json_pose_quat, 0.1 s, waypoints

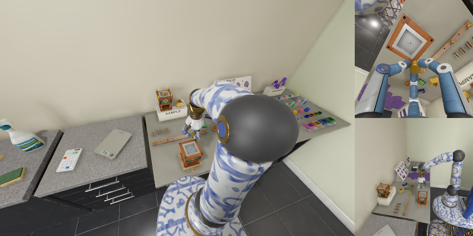R 384 -65 228, 1 -1 -100, 99 13 1, 20, tips 0 -16 146, 17 9 146, -16 9 146. Base. Camera 19 129 760, 68 -19 -70, -27 -96 0
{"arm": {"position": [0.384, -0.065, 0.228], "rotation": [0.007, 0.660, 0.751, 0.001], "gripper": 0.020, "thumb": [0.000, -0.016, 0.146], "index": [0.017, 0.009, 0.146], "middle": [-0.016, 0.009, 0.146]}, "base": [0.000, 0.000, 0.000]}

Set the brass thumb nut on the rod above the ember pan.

{"arm": {"position": [0.352, -0.050, 0.198], "rotation": [0.004, 0.554, 0.833, 0.000], "gripper": 0.006, "thumb": [0.000, -0.005, 0.141], "index": [0.002, 0.001, 0.138], "middle": [0.000, 0.002, 0.138]}}
